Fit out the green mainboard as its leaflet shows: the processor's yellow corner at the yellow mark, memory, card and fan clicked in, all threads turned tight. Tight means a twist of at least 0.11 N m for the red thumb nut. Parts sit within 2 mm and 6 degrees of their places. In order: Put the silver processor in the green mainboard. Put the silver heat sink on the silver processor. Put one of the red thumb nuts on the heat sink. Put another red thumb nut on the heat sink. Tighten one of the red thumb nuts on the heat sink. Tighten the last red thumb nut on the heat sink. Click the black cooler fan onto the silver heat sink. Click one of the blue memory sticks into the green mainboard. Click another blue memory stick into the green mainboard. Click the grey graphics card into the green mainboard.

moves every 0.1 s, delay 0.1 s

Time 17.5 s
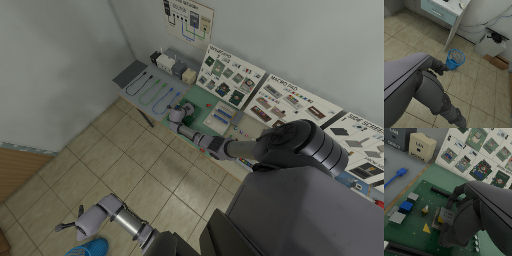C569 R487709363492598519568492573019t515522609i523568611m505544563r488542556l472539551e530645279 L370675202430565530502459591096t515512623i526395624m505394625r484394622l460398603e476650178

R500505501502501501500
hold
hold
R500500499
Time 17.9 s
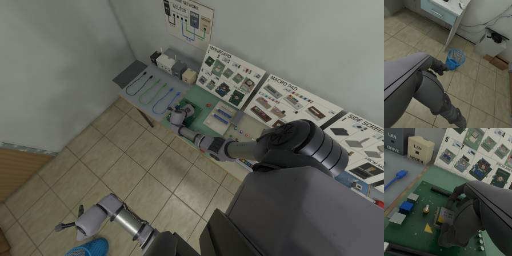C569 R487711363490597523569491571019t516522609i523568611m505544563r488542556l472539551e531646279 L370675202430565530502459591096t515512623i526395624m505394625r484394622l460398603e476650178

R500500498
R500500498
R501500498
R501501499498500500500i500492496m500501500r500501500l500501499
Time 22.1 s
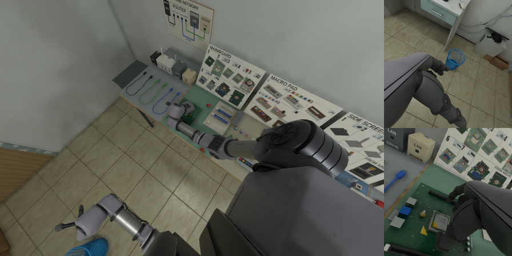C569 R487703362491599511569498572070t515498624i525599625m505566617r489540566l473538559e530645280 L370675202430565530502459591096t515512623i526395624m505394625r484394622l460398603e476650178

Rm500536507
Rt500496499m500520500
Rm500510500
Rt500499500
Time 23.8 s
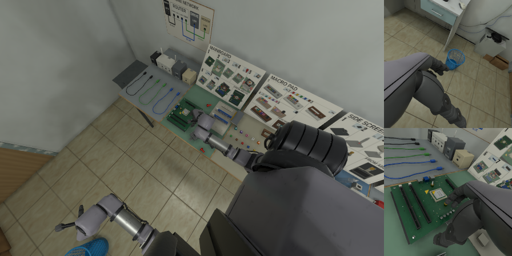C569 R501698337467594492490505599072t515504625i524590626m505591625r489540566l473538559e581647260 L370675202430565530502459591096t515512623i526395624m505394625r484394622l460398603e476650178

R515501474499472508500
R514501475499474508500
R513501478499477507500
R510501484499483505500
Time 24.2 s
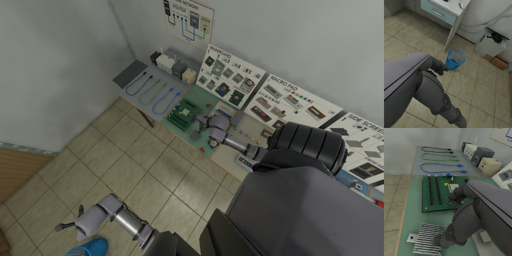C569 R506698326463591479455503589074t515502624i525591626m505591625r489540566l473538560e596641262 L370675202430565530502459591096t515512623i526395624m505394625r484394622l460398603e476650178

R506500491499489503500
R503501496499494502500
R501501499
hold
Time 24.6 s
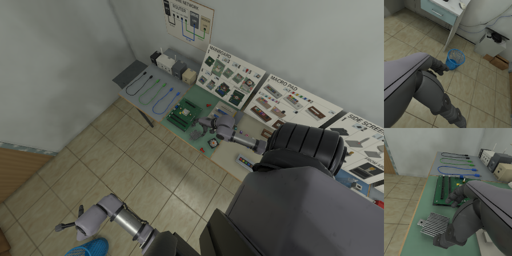C569 R509698321463588471439500579074t515502624i525591626m505591625r489540566l473538560e604636267 L370675202430565530502459591096t515512623i526395624m505394625r484394622l460398603e476650178

hold
R494510495
R489519490
R489522490
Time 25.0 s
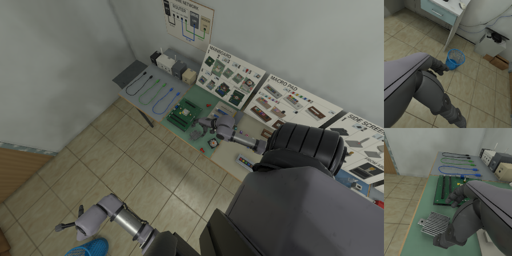C569 R507701320463588471439500579074t515502624i525591626m505591625r489540566l473538560e600639263 L370676202430565530502459591096t515512623i526395624m505394625r484394622l460398603e476650178

R493521495
R498518499
R500515499
R500509499
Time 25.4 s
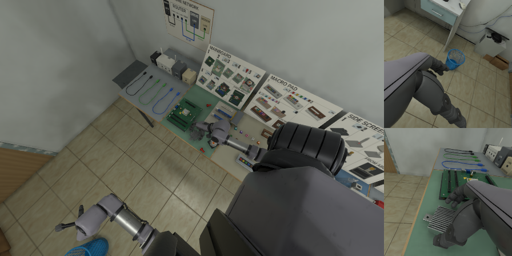C569 R505709318463588471439500579074t515502624i525591626m505591625r489540566l473538560e595641260 L370675202430565530502459591096t515512623i526395624m505394625r484394622l460398603e476650178

R500503500
hold
hold
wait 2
Rt500504500i500497500m500497500
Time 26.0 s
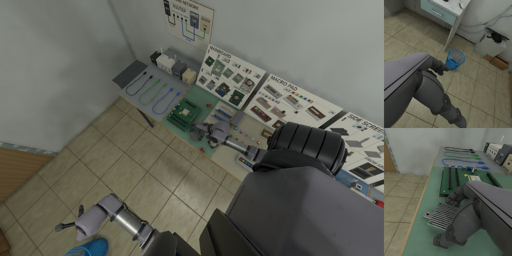C569 R505711318463588471439500579074t515502624i525591626m505591625r489540566l473538560e594642260 L370675202430565530502459591096t515512623i526395624m505394625r484394622l460398603e476650178

Rt500505500i500496500m500495500
Rt500505500i500496500m500495500
Rt500505500i500496500m500495500
Rt500504500i500496500m500495500
Rt500504500i500496500m500495500
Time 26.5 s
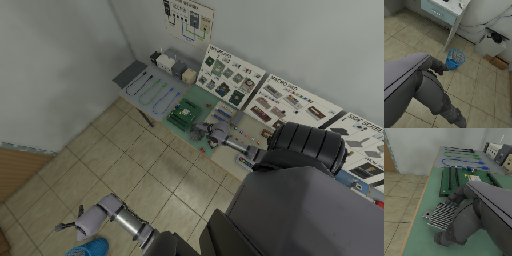C569 R505711318463588471439500579062t515509624i524586626m505585625r489540566l473538560e594642260 L370675202430565530502459591096t515512623i526395624m505394625r484394622l460398603e476650178

Rt500504500i500495500m500495500
Rt500504500i500495500m500501500
Rt500499500i500495500
Rt500504500i500499500m500497499l500500499
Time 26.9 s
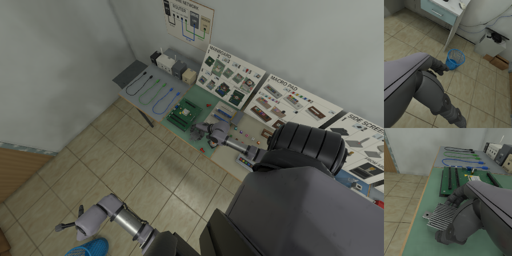C569 R505711318463588471439500579056t515511624i524581626m505583626r489540566l473538560e594642260 L370675202430565530502459591096t515512623i526395624m505394625r484394622l460398603e476650178

Rt500513499i500495500m500492499r500500497l500500498
Rt501522497i499491499m500488498l500500497
R500495500t501523497i499490499r500500497
R500487500t502523496i499488498m500488497r500500497l500500498
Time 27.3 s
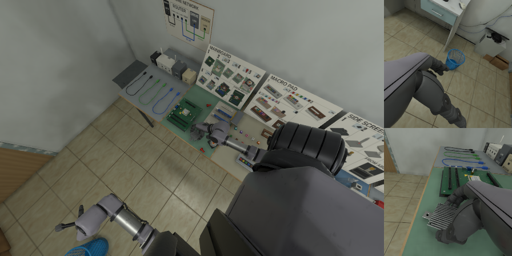C569 R505711317463588471439500579053t515512624i524581626m505580625r489540564l473538558e594642260 L370675202430565530502459591096t515512623i526395624m505394625r484394622l460398603e476650178

R499480502500501500500r500500497l500500498
R499477505500503500500r500500497l500500498
R496475511500509500500r500500497l500500498
R492474519500517500500
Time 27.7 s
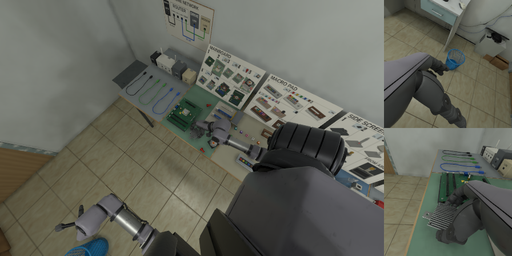C569 R504702319462588472442501581053t514513624i523580625m505580625r489540560l473538555e597640261 L370675202430565530502459591096t515512623i526395624m505394625r484394622l460398603e476650178

R489476526500523500500r500501497l500501498
R487482531500527500500
R486488534501530500500
R485494534501531500500r500501499l500501498
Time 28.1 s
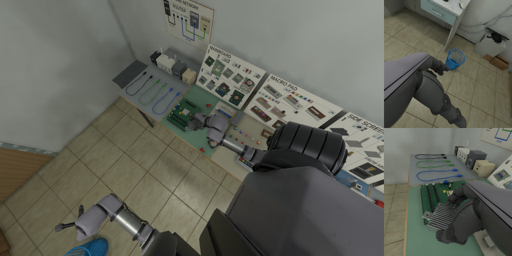C569 R499693333454588490479501598053t514513624i523580625m505580625r488541557l473538553e586645259 L370675202430565530502459591096t515512623i526395624m505394625r484394622l460398603e476650178

R485499533501531500500
R485500533500530500500
R485501534500530500500
R484503534501530500500
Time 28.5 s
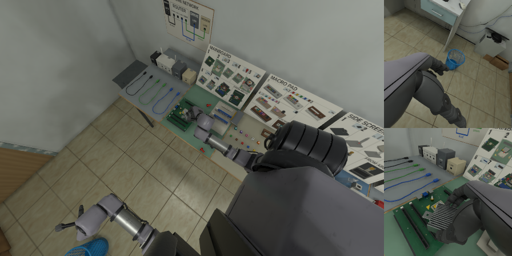C569 R493692349454588510524501597053t514513624i523580625m505580625r488542556l472539551e567650261 L370675202430565530502459591096t515512623i526395624m505394625r484394622l460398603e476650178

R485506532501529499500
R486508528500526499500t504523497r500501500l500501500
R490510520500519500500
R495514511500509500500
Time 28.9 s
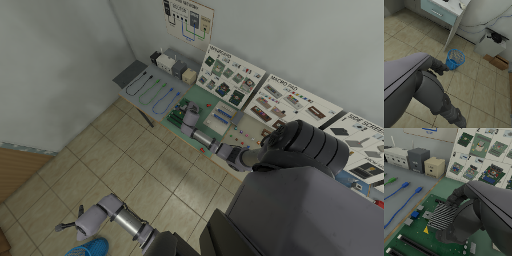C569 R488695360460588526555500584053t515512624i523580625m505580625r488542556l472540551e553651268 L370675202430564530502459591096t515512623i526395624m505394625r484394622l460398603e476650178

R499514503500503499500
R501507500
hold
Rt501523496m500489498
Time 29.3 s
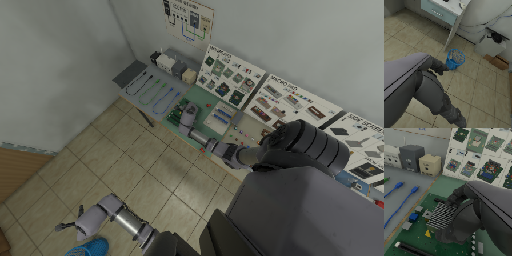C569 R487699362462588528559500581053t516512625i523580625m505580625r488543556l472540551e548650270 L370675202430565530502459591096t515512623i526395624m505394625r484394622l460398603e476650178

R500500500
R499501500500499500500
R499503502499498499500
R499504503498498499500
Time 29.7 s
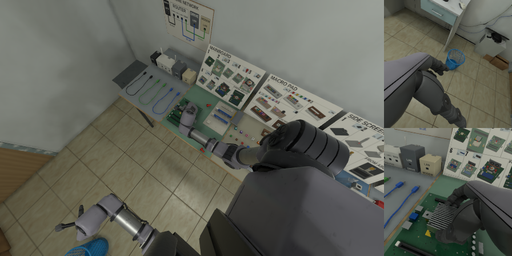C569 R487700362462588527558500581053t515512624i523580625m505580625r488543556l472540551e548650270 L370675202430565530502459591096t515512623i526395624m505394625r484394622l460398603e476650178

R500504502
R500505500
R500506499
R500505500
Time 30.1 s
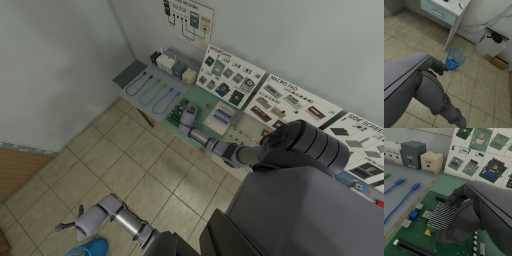C569 R487702362463589525557501582053t515512624i523580625m505580625r488543556l472540551e547650271 L370675202430565530502459591096t515512623i526395624m505394625r484394622l460398603e476650178

R500505500
R500504500
hold
hold
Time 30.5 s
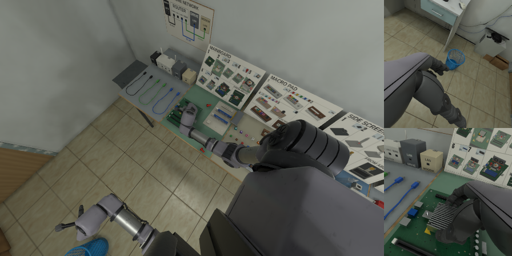C569 R487704362462589525557501582053t515512624i523580625m505580625r488543556l472540551e547650272 L370675202430565530502459591096t515512623i526395624m505394625r484394622l460398603e476650178

R500500500
Rt501520497i499491499m500490498
Rt500508500i500496500m500496500
Rt500499500i500501500m500501500
hold
Ri500501500m500501500
Rt500499500i500501500m500501500
Rt500498500i500502500m500502500
Rt500494500i501505500m500506500r500499502l500499502
Ri501506500m500506500r500499505l500499504
Rt500497500r500497506l501498505
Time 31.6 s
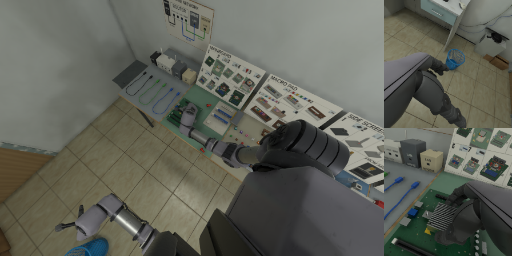C569 R487704362463589525557501582061t515508625i524584625m505584625r488542556l472540552e547650272 L370675202430565530502459591096t515512623i526395624m505394625r484394622l460398603e476650178

Rr500498506l500498505
R500499500r500499505l500499504
R500497500
R500492500
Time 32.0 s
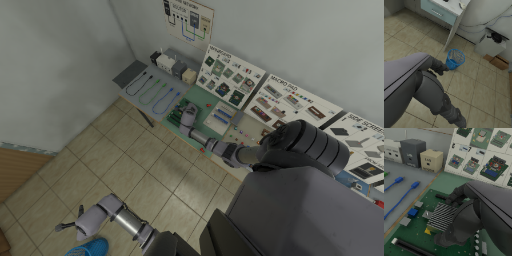C569 R487704362463589525557501582069t515505625i524588625m505588625r489540564l473538558e547650272 L370675202430565530502459591096t515512623i526395624m505394625r484394622l460398603e476650178

R500486500r500500501l500500501
R500483500
R500484500
R500489500
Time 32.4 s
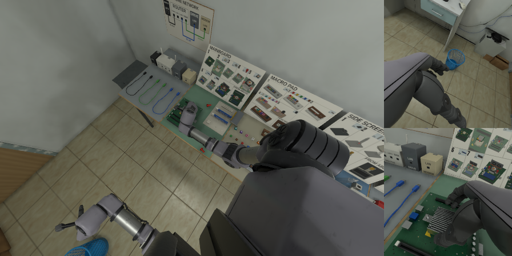C569 R487698362462589525557501582069t515505625i524588625m505588625r489540566l473538559e548650271 L370675202430565530502459591096t515512623i526395624m505394625r484394622l460398603e476650178

hold
hold
hold
hold
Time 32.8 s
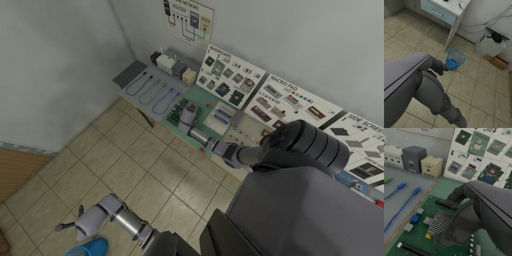C569 R487696362463589525557501582069t515505625i524588625m505588625r489540566l473538559e548650271 L370675202430565530502459591096t515512623i526395624m505394625r484394622l460398603e476650178

Rt500499500i500502500m500497499
Rt500494500i501507501m500480492
Rt500488500i501512501m500463475
Rt500485499i501513499m500463459
Rt500489498m500477460
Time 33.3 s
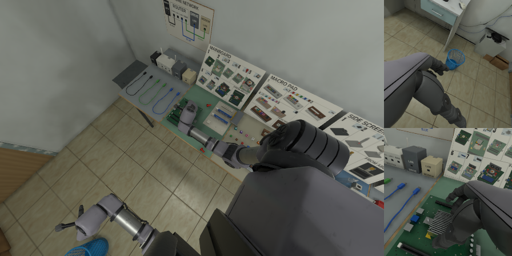C569 R487696362463589525557501582068t515493625i525601626m505551600r489540566l473538559e548650271 L370675202430565530502459591096t515512623i526395624m505394625r484394622l460398603e476650178

hold
hold
Rm500500497
Rt500506501i500499500
R506496503499497495500t500509501i500496501
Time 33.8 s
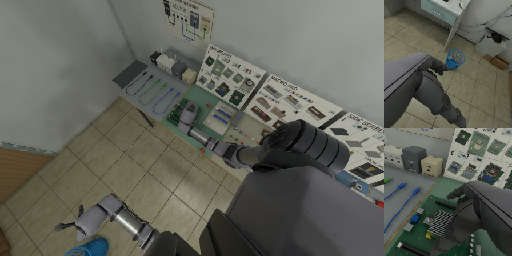C569 R487696362463589525557501582071t515488623i526605625m505543575r489540566l473538559e548650271 L370675202430565530502459591096t515512623i526395624m505394625r484394622l460398603e476650178

R514492506498495490500t500511501i499493501
R523488510497492484500t500511500i499491500
R530487512496490478500t500511500i499490500
R534490514495488476500t500511500i499490500
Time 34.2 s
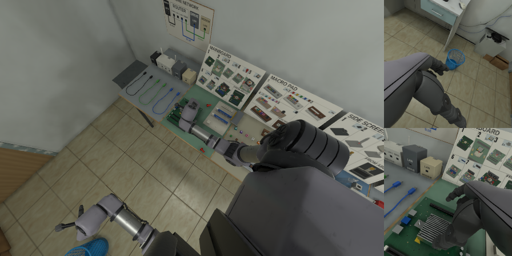C569 R493693364474594521551495586055t515500624i525596626m505544575r489540566l473538559e551650274 L370675202430565530502459591096t515512623i526395624m505394625r484394622l460398603e476650178

R535495515495488475500t500511500i499490500
R535498514495488474500t500511500i499489500
R535500513495488474500t500511500i499489500
R535504513495488475500i499489500
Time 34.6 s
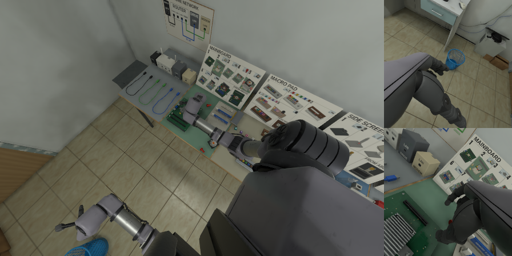C569 R510691370507599512531487594035t515514624i524583626m505544575r489540566l473538559e556648282 L370675202430565530502459591096t515512623i526395624m505394625r484394622l460398603e476650178

R535509513495488474500t500501500i500495500
R533515513496488476500t499500500i500495500
R529522511496490478500t500498500i500498500
R524522508497492483500t500506499i499492498m500500498r500500499l500500499
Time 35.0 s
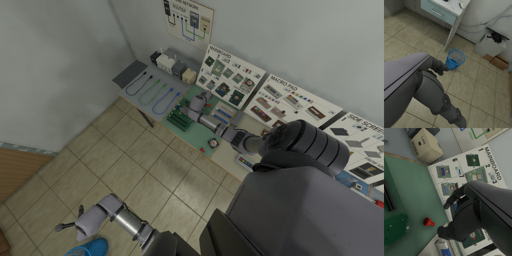C569 R526694376541591509509486599024t515519624i523574626m505544575r489540566l473538559e559647287 L370675202430565530502459591096t515512623i526395624m505394625r484394622l460398603e476650178

R515516505498495489500t500501500i500499500m500500499r500500501l500499500
R508509503499497495500t501504499i500496499r500501500l500500499
Rt500499501i500503501m500500501r500500501l500500501
hold
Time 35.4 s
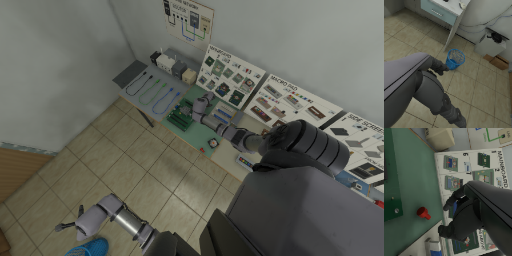C569 R534701378556582510498489599019t515523624i522569625m505544574r489540566l473537559e559646288 L370675202430565530502459591096t515512623i526395624m505394625r484394622l460398603e476650178

hold
R493508500501501500500
R486517500
R485520499500501500500
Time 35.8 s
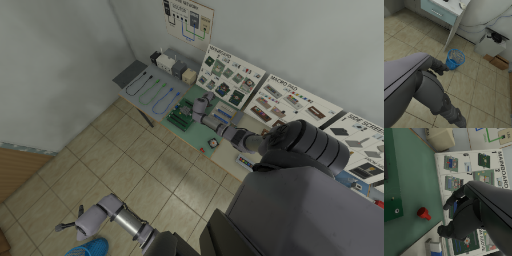C569 R532703378556582510498489599021t515521625i523571626m505544574r489540567l473538560e555647289 L370676202430565530502459591096t515512623i526395624m505394625r484394622l460398603e476650178

R491518499
R497516500
R499514500
R499509500
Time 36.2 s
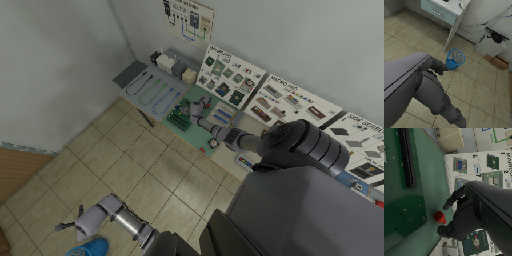C569 R529710378557582510499489599021t515521625i523571626m505544574r489540567l473538560e550646289 L370675202430565530502459591096t515512623i526395624m505394625r484394622l460398603e476650178

R500503500
hold
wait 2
Rt500503500i500498500
Rt500507500i499495500
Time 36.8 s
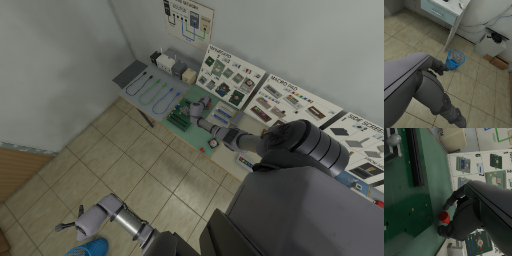C569 R528712378556582510499489599021t515521625i523571626m505544574r489540567l473538560e549646290 L370675202430565530502459591096t515512623i526395624m505394625r484394622l460398603e476650178

Ri500495500
Rt500506500i499494500
Rt500506500i499494500
Ri500494500
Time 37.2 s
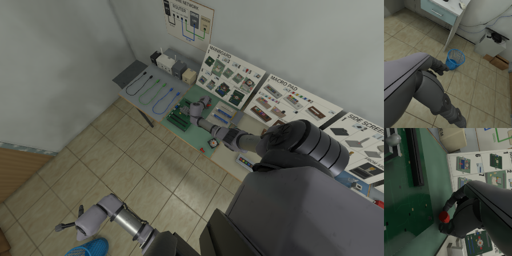C569 R529712378556582510499489599011t515529625i522565626m505544574r489540567l473538560e549646290 L370675202430565530502459591096t515512623i526395624m505394625r484394622l460398603e476650178

Rt500502499i500498499
Rt501507498i500493498m500500499r500500499l500500499
Rt501512496i499489496m500500497r500500497l500500497
Rt502515495i499486495
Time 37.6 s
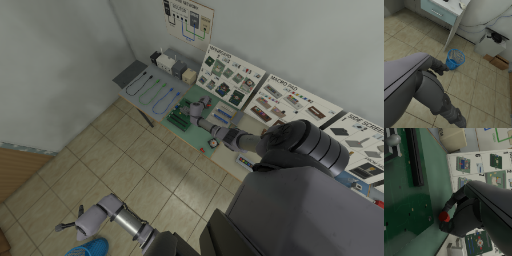C569 R529712378556582510499489599008t515530625i522563626m505544574r489540566l473538560e549646290 L370675202430565530502459591096t515512623i526395624m505394625r484394622l460398603e476650178

R500498500m500500497r500500497l500500497
R500490500i499486495m500500497r500500497l500500498
R499481500t503514496m500500497r500500497l500500498
R497476499499500502500m500500497r500500497l500500498
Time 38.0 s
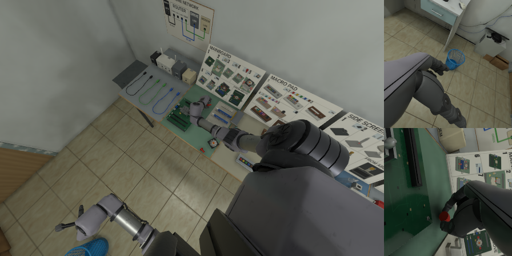C569 R528710378556582510499489599006t514532624i522562625m505544570r489540562l473538556e551646289 L370675202430565530502459591096t515512623i526395624m505394625r484394622l460398603e476650178

R493471499498499506500
R487463499496499514500m500500497r500501497l500501498
R480455497494498520500
R474459496492497525500m500500497r500501498l500501498
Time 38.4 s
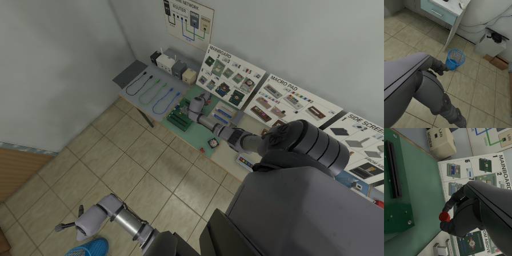C569 R524696377543590507499493600007t514531624i522562625m505544566r488541559l473538553e559646289 L370675202430565530502459591096t515512623i526395624m505394625r484394622l460398603e476650178

R471470495491496528500
R470480495491496529500m500501498r500501498l500501498
R471489496491496530500
R471496496490496530500
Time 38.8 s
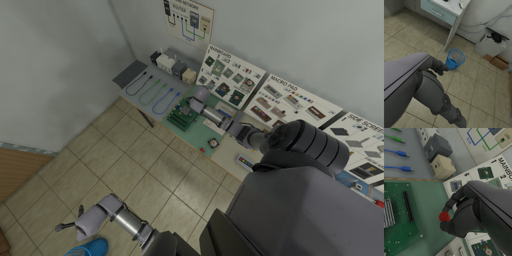C569 R512685375509600499494502600007t514532624i522562625m505544564r488541557l473539552e566644293 L370675202430565530502459591096t515512623i526395624m505394625r484394622l460398603e476650178

R470500496490497530500
R470503496491497531500
R470506496491496531500
R470512496490496531500
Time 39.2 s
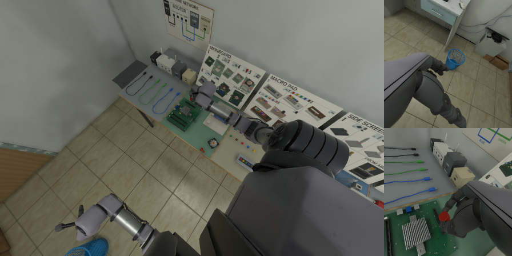C569 R495684372462591483484512598007t514532624i522562625m505545563r488542556l472539551e577640298 L370675202430565530502459591096t515512623i526395624m505394625r484394622l460398603e476650178

R470517496490497530500
R472522497491498528500
R478525498493498523500
R487524500496499514500
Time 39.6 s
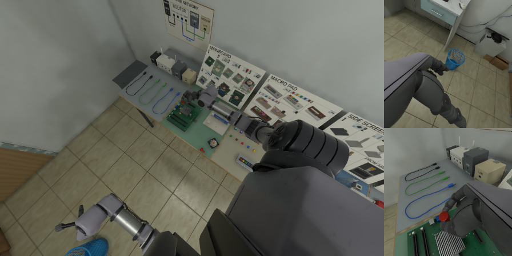C569 R483689370433568470474516595007t514532624i522562625m505545563r488542556l472539551e574640299 L370675202430565530502459591096t515512623i526395624m505394625r484394622l460398603e476650178

R495520501499501506500
R499512501500501502500
hold
hold
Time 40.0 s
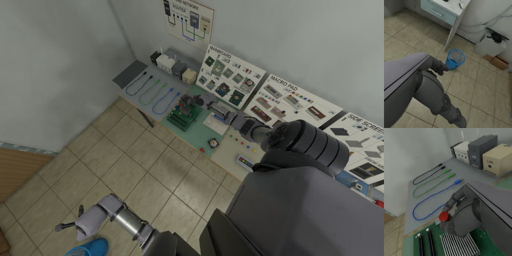C569 R479697370425557467471515594007t514532624i522562625m505545563r488542556l472539551e569641299 L370675202430565530502459591096t515512623i526395624m505394625r484394622l460398603e476650178

hold
R500501500
R500503500
R501505500499500499500
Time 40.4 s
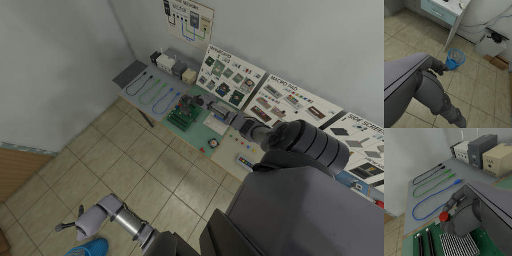C569 R479698370425558468471515594007t514532624i522562625m505545563r488542556l472539551e569641300 L370675202430565530502459591096t515512623i526395624m505394625r484394622l460398603e476650178

R501505500t504514496i499486495r500501500l500501500
R500505500
R500505500
R500505500
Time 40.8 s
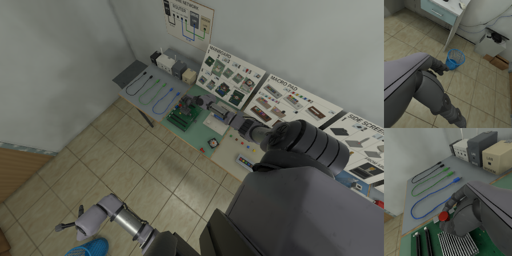C569 R479699370426558467471516594007t515531624i522562625m505545563r488543556l472540551e568641300 L370675202430565530502459591096t515512623i526395624m505394625r484394622l460398603e476650178

R500504500
hold
hold
hold
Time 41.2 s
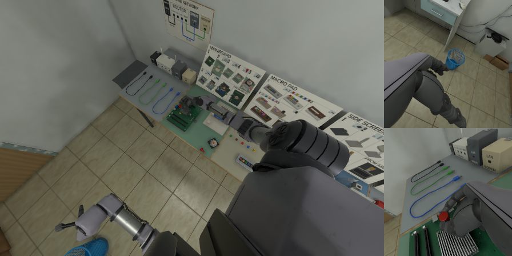C569 R479701370426558467471516594007t515531624i522562625m505545563r488543556l472540551e567641300 L370675202430565530502459591096t515512623i526395624m505394625r484394622l460398603e476650178

hold
hold
R501499501
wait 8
R501500501t501509498i499491497
Rt500501500i500498500
Rt500499500i500501500
hold
Ri500501500
Rt500500499i500501500
Rt500496500i500504500
Rt500494500i500505500m500499504r500498504l500498503
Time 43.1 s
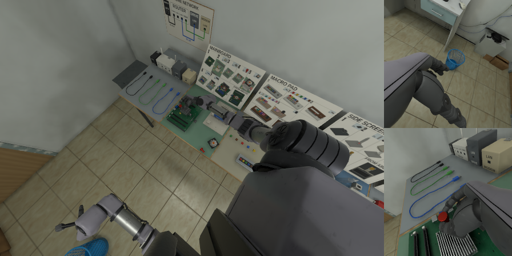C569 R479701370426558467471516594011t515529624i522564626m505545563r488543556l472540551e567641300 L370675202430565530502459591096t515512623i526395624m505394625r484394622l460398603e476650178

Rt500495500m500500506r500497506l500499504
Rt500498500m500500506r500498508l500499504
Rm500500506l500499505
Rm500499505r500500504
